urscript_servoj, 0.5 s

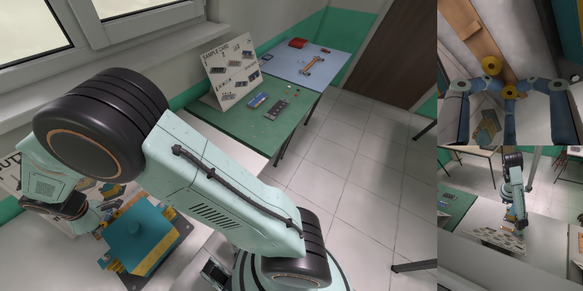R joints -29 31 98 -7 42 -86, 427 255 8, 0 0 -100, -50 87 0, 23, tips 0 -20 131, 16 9 131, -18 9 131. Torso joints 186. Base. Camera 27 150 631, 41 -50 -77, -77 -63 0
servoj([-0.5133, 0.5425, 1.7049, -0.1306, 0.7383, -1.4933])
rq_move(214)
set_thumb([0.000, -0.020, 0.131])
set_index([0.016, 0.009, 0.131])
set_middle([-0.018, 0.009, 0.131])
set_torso([0.186])
set_base([0.000, 0.000, 0.0000])

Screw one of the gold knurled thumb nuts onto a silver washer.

servoj([-0.5461, 0.5003, 1.6909, -0.1357, 0.7897, -1.5862])
rq_move(240)
set_thumb([0.000, -0.017, 0.129])
set_index([0.011, 0.005, 0.128])
set_middle([-0.012, 0.007, 0.128])
